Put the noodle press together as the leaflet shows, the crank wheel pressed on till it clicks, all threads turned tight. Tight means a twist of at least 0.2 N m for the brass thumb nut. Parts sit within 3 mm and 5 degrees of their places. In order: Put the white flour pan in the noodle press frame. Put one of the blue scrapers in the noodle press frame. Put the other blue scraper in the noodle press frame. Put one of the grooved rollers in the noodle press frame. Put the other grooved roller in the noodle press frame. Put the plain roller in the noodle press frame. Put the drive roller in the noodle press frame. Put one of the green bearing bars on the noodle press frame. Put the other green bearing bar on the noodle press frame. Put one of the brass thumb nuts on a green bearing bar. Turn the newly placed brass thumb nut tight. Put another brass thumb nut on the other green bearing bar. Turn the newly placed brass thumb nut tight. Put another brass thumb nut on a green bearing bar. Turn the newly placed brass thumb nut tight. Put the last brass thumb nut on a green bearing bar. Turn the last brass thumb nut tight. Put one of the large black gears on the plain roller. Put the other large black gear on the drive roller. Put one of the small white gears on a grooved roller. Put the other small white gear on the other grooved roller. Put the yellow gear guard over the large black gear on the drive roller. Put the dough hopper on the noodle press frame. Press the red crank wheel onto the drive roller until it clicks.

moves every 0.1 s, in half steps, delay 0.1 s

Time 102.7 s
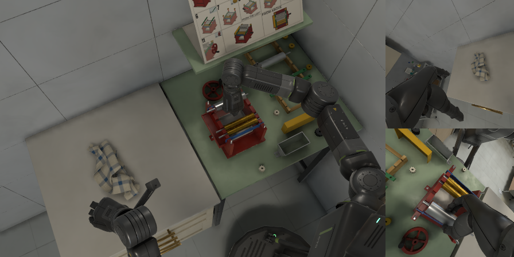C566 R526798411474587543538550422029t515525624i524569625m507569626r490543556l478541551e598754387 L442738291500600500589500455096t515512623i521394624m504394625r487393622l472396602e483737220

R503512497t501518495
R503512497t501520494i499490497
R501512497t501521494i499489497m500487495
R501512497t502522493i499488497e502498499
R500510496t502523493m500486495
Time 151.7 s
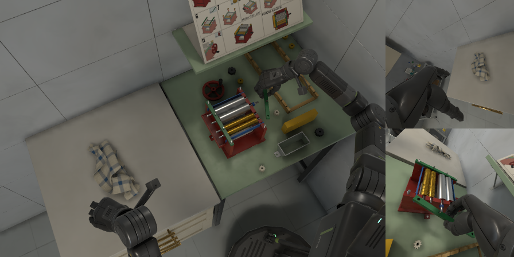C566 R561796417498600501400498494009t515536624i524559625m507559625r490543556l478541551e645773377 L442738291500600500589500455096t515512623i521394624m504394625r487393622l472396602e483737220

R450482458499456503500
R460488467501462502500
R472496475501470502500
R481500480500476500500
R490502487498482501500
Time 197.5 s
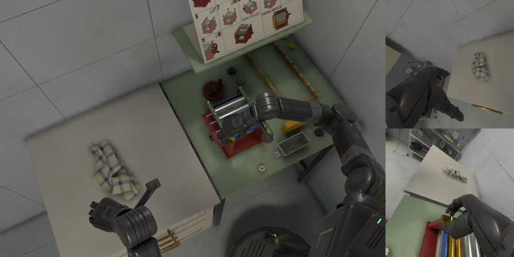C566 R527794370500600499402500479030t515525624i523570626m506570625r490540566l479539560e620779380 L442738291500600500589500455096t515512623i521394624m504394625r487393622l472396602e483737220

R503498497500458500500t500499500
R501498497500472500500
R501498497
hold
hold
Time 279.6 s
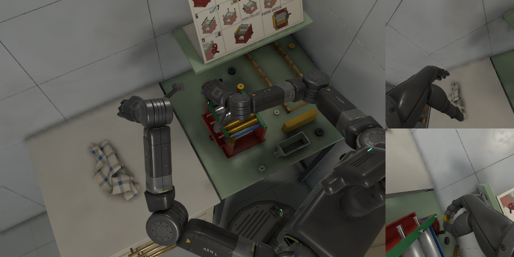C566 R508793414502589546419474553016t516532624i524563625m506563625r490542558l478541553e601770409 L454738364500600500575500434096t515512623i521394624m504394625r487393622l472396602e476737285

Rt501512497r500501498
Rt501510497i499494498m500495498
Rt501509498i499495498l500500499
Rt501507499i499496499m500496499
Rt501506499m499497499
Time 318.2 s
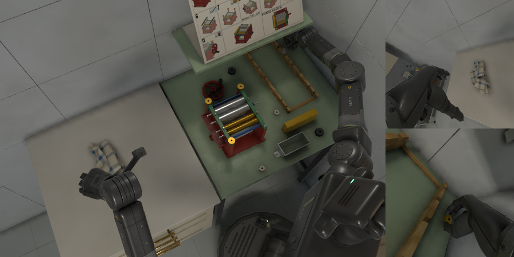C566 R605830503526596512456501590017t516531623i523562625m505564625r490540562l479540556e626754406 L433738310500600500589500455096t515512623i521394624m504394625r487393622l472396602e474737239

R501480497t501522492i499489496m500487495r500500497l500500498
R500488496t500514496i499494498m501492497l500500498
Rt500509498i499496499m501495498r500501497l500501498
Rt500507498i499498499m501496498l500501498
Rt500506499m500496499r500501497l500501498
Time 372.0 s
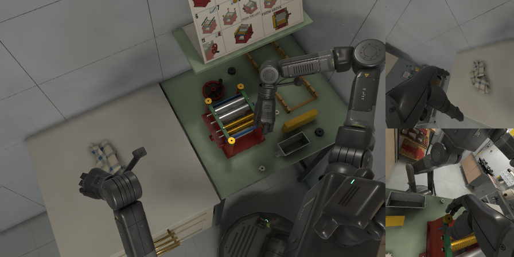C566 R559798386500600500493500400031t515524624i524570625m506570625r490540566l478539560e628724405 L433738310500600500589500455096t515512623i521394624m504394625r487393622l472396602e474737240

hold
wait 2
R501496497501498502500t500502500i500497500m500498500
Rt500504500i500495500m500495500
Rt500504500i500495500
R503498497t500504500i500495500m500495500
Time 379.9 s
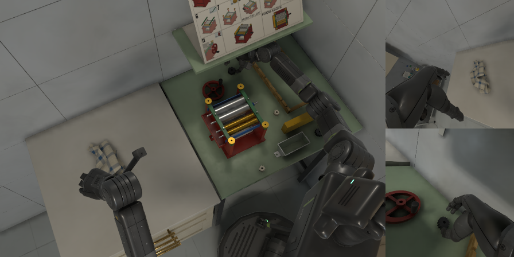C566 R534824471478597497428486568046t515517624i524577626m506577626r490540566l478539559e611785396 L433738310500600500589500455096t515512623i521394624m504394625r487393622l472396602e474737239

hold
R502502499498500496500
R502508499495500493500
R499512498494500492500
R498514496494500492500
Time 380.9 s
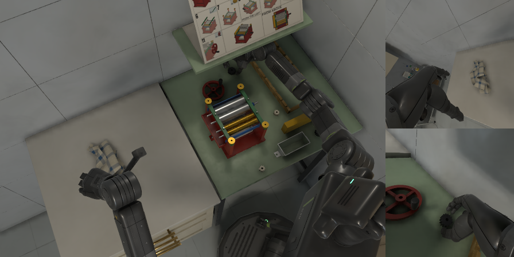C566 R534829471486599489428498569046t515517624i524577626m506577626r490540566l478539559e604783397 L433738310500600500589500455096t515512623i521394624m504394625r487393622l472396602e474737239

hold
hold
hold
Rt500505500i500494500m500495500
hold
Rt500505500i500494500m500494500
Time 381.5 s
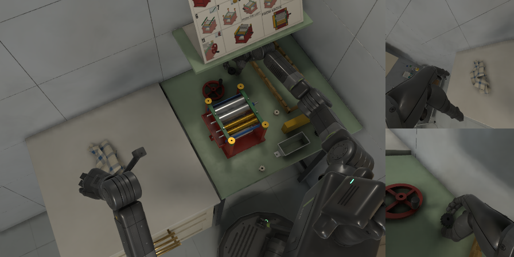C566 R534830471489599487428500569041t515519624i524574626m506575626r490540566l478539559e603782398 L433738310500600500589500455096t515512623i521394624m504394625r487393622l472396602e474737239

Rt500504500i500494500m500494500
Rt500504500i500494500m500494500
Rt500504500i500494500m500494500
Rt500504499i499497499m500498499
Rt501515497i499494498m500494497r500500498l501500498
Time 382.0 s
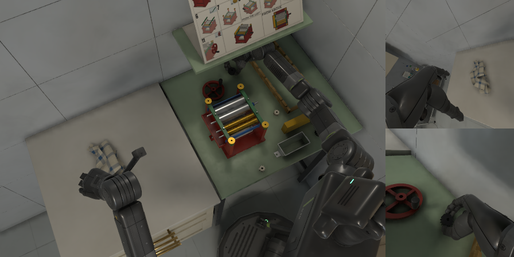C566 R534830471489599487428500569031t515522625i524567626m506568626r490540566l478539559e603782398 L433738310500600500589500455096t515512623i521394624m504394625r487393622l472396602e474737239

Rt502525493i498490496m500490495r500500497
Rt503526492i498488496m500489495l501500497
R501492497t503526492i498486496m500488495r500500497
R501482497r500500497l500500498
R501480497l500500498
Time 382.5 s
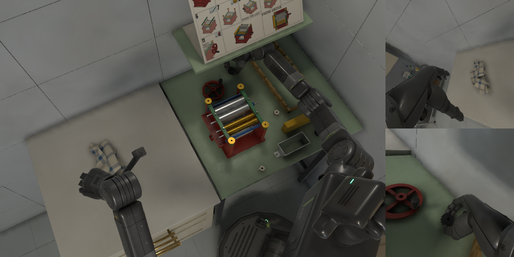C566 R534829471489599487428500569028t515524624i524566625m506567625r491540562l479540556e603782398 L433738310500600500589500455096t515512623i521394624m504394625r487393622l472396602e474737239

R501484497r500500497l500500498
hold
Rm499488496r500501497l500501498
hold
hold
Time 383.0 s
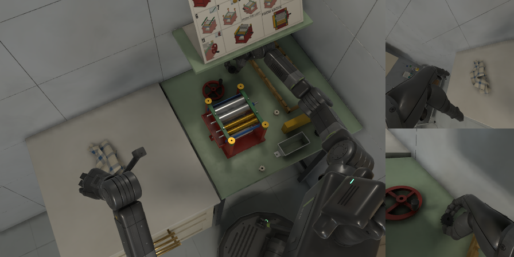C566 R534828471489599487428500569028t515524624i524567625m506567625r491541558l479540553e603781398 L433738310500600500589500455096t515512623i521394624m504394625r487393622l472396602e474737239

R510492478505502507500r499501499l500501498
R523486456507502512500
R540474429507502512500
R548460417504502509500r500501499
R547444411498500501500
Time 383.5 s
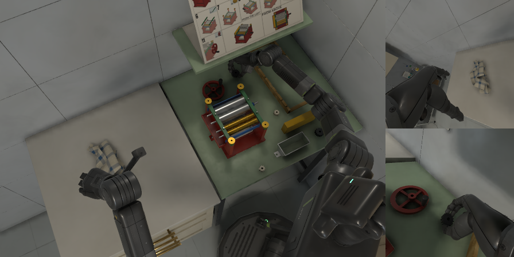C566 R539825462482598492429493570028t515524624i524567625m506567625r490542557l478541551e616786394 L433738310500600500589500455096t515512623i521394624m504394625r487393622l472396602e474737239

R542432415496498495500
R539424423494498492500
R537430428494498492500
R531442444495498493500
R523458458496498495500
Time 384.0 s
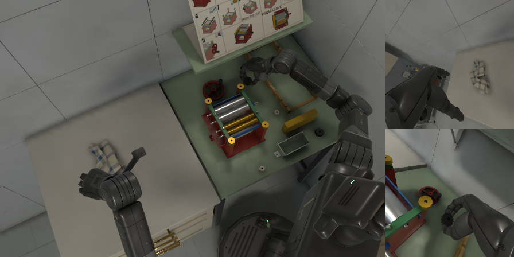C566 R549809442486598490428497569028t515524624i524567625m506567625r490542556l478541551e636782390 L432738310500600500589500455096t515512623i521394624m504394625r487393622l472396602e474737239

R514476477
hold
R499496498499500498500
hold
hold
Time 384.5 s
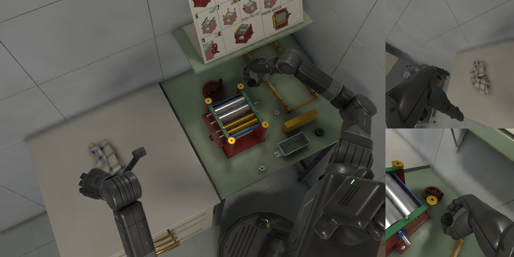C566 R551805439488599488428500569028t515524624i524567625m506567625r490542556l478541551e640780390 L433738310500600500589500455096t515512623i521394624m504394625r487393622l472396602e474737240

hold
R503496497 B501503497
B503511486
B506524471
B509537456
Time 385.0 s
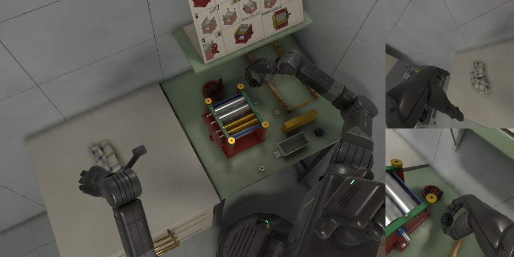C566 R554806438488599488430500571028t515524624i524567625m506567625r490542556l478541551e640780388 L432737313500600499588500453096t515512623i521394624m504394625r487393622l472396602e472737240

R494492490 B513547445
B516554436
B518559428
B518560426
B518559427
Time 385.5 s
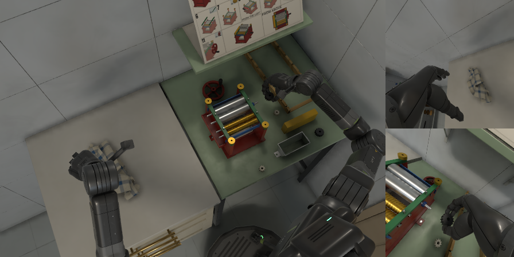C566 R570805420486599492447500585028t515524624i524567625m506567625r490542556l478541551e643780356 L423738324500600500575500434096t515512623i521394624m504394625r487393622l472396602e448737245

B517556431
B515551437
B512543448
B509532462
B505521475
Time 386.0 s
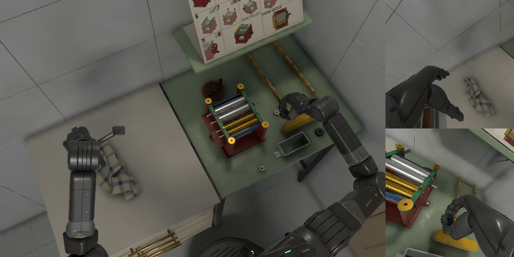C566 R582805399484599495469500595028t515524624i524567625m506567625r490542556l478541551e638780315 L417738341500600500558500418096t515512623i521394624m504394625r487393622l472396602e421737260

hold
hold
hold
hold
hold
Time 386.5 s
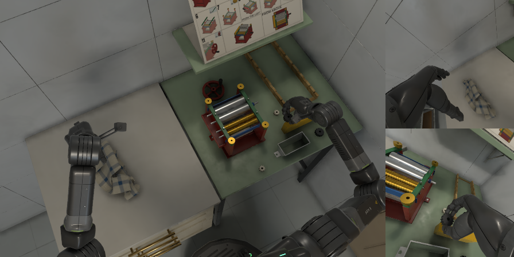C566 R585806398484599495470500595028t515524624i524567625m506567625r490542556l478541551e637780312 L419737343500600500556500417096t515512623i521394624m504394625r487393622l472396602e420737261

hold
hold
hold
hold
R490472498500498496500 L501498497
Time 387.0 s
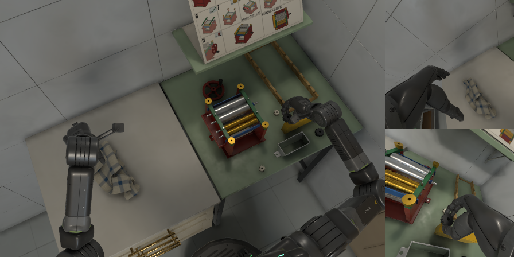C566 R583805398484599495470500595028t515524624i524567625m506567625r490542556l478541551e637780312 L417738343500600500556500417096t515512623i521394624m504394625r487393622l472396602e419737261

R470444495502496488500
R444432495503492481500
R427442496504492479500 L496498495
R420450496504492479500e470450569
R416460496503492477500e444486569
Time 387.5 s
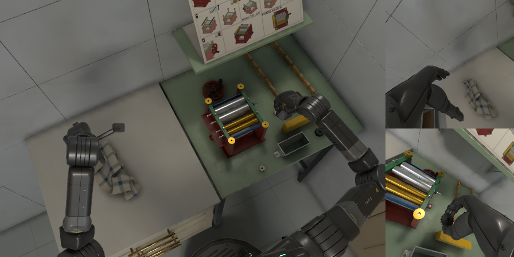C566 R573794398497600497466502594028t515524624i524567625m506567625r490542556l478541551e637770322 L417738343500600500556500417096t515512623i521394624m504394625r487393622l472396602e419737261

R412468496505490476500e417512572
R404472494506490474500
R387474493510488468500
R367476493513486458500
R351482491516484450500
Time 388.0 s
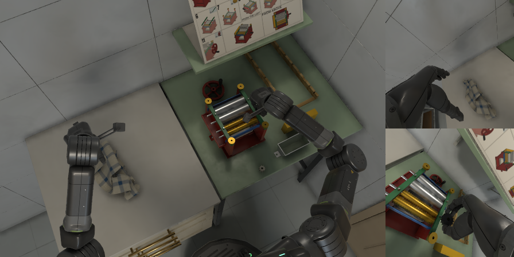C566 R547787397525597504458507591028t515524624i524567625m506567625r490542556l478541551e608772343 L418738343500600500556500417096t515512623i521394624m504394625r487393622l472396602e419737261

R350492489517482443500
R358510488517484443500
R372524489518486440500
R391536487518488445500
R407542489517490447500
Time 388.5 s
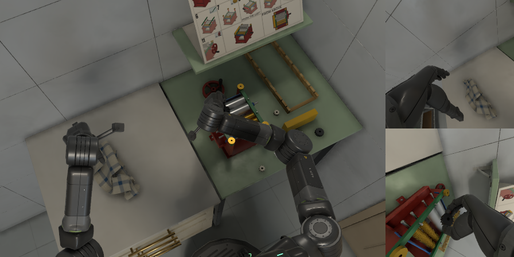C566 R517788396563575520453516587028t515524624i524567625m506567625r490542556l478541551e575770350 L417738343500600500556500417096t515512623i521394624m504394625r487393622l472396602e419737261

R421552492516492450500
R428556493515492448500
R440560497513490449500
R455558501513490449500
R481552506511490454500
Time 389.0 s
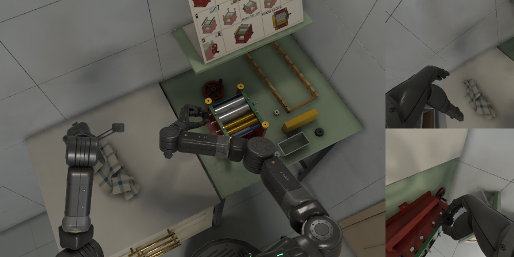C566 R499800395587537533457526586028t515524624i524567625m506567625r490542556l478541551e546769344 L417738343500600500556500417096t515512623i521394624m504394625r487393622l472396602e419737261

R501542508508492462500
R511526506504496479500
R508512503
R504502500500498500500
hold
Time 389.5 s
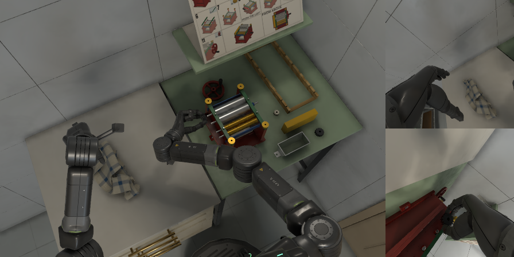C566 R498807397591515537460531586028t515524624i524567625m506567625r490542556l478541551e536772337 L417738343500600500556500417096t515512623i521394624m504394625r487393622l472396602e419737261

hold
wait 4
R504496500
hold
hold
R504498498
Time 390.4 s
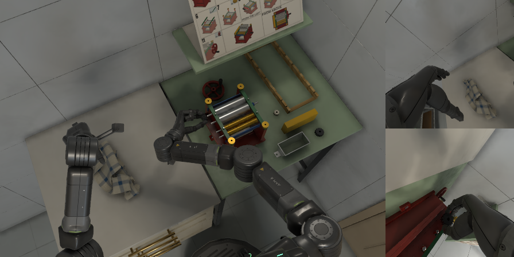C566 R499807397591515538459531586028t515524624i524567625m506567625r490542556l478541551e537772338 L417738343500600500556500417096t515512623i521394624m504394625r487393622l472396602e419737261

hold
hold
hold
R504498498501500497500
R507498501m500489497r500501500
R510498502
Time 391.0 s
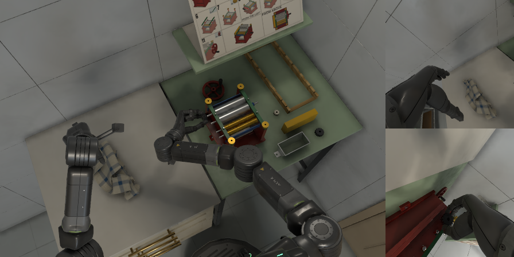C566 R499807398591514538459531586028t515524624i524567625m506567625r490542556l478541551e537772338 L417738343500600500556500417096t515512623i521394624m504394625r487393622l472396602e419737261

R512498504
R512498504
hold
R507498501
hold
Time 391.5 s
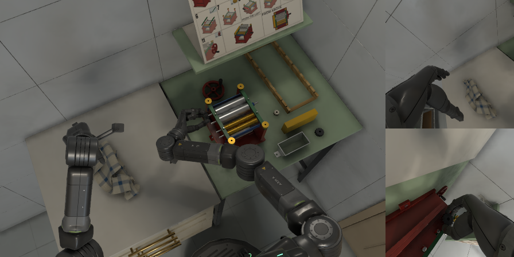C566 R501807399591514538459531586028t515525624i524567625m506567626r490543556l478541551e539772339 L417738343500600500556500417096t515512623i521394624m504394625r487393622l472396602e419737261

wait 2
R507498501
R514498503
R518498506
R518498506
R512498504
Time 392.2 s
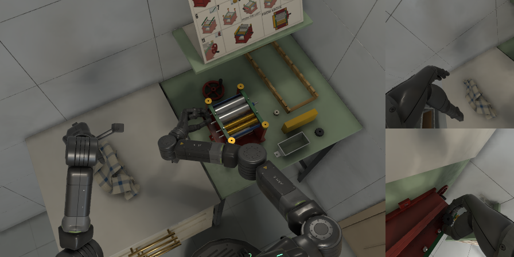C566 R503807399591514538459531586028t515525624i524567625m506567626r490543556l478541551e541772340 L417738343500600500556500417096t515512623i521394624m504394625r487393622l472396602e419737261

hold
hold
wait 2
Rt501513497i499493498m500494498
Rt501500500i500499500m500499500
Rt500499500i500501500m500501500
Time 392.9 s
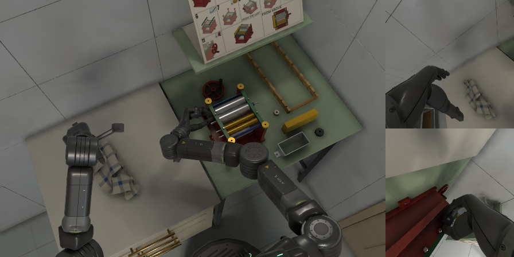C566 R504807400591514538459531586028t515524624i524567625m506568626r490543556l478541551e542773341 L417738343500600500556500417096t515512623i521394624m504394625r487393622l472396602e419737261

Rt500499500i500502500m500502500
Rt500499500i500502500m500502500
Rt500498500i500503500m500503500
Rt500494500i500507500m500508500r500499502l500500502
Rt500496500m500509499r500498506l500499503
